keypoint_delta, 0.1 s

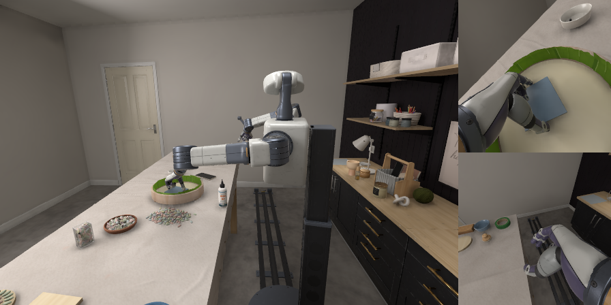R 92 327 1765, -51 77 39, 61 1 79, 51, tips 15 14 125, 24 79 126, 7 80 125, -10 40 66, -21 39 60. L -323 511 1204, 5 99 12, 88 1 -47, 68, tips 16 8 123, 15 -106 124, 6 -43 74, -10 -40 66, -21 -39 59. Base. Camera 543, -1 24 97, 100 2 0

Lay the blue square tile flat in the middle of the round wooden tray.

R500500500497500496503500504t500500500i500501500m500500500r500500500l500500500 L500493500504500498496499502t500501500i499499499m500500500r500500500l500500499 B500500500
